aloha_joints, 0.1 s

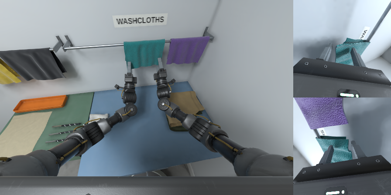R joints 39 5 -56 65 47 10 -61, 745 -77 1099, 84 15 52, 51 9 -86, 57. L joints 37 5 -59 69 59 5 -69, 719 108 1087, 86 1 51, -51 -5 86, 58. Torso joints 796. Base. Head 0 50. Camera 127 0 1487, 64 0 -77, 0 -100 0
[0.641, 0.091, -1.034, 1.200, 1.034, 0.089, -1.210, 0.53, 0.686, 0.082, -0.973, 1.140, 0.823, 0.173, -1.064, 0.52, 0.796, 0.000, 0.000, 0.000, 0.001, 0.881]

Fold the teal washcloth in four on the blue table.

[0.641, 0.099, -1.038, 1.228, 1.035, 0.075, -1.225, 0.42, 0.685, 0.091, -0.977, 1.168, 0.822, 0.156, -1.076, 0.42, 0.796, 0.000, 0.000, 0.000, 0.001, 0.881]
